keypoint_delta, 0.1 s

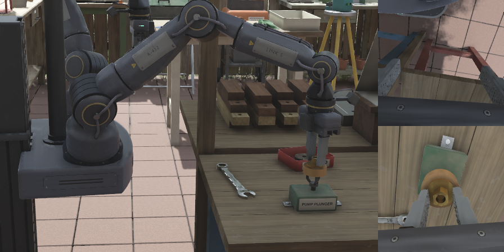R 317 505 1412, 0 100 0, 40 0 -92, 32. L -149 364 1929, 0 100 0, -20 0 98, 110. Base. Camera 629, 1 29 96, 100 -2 0

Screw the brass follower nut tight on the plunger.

R500498500483500489517500513 B500500500
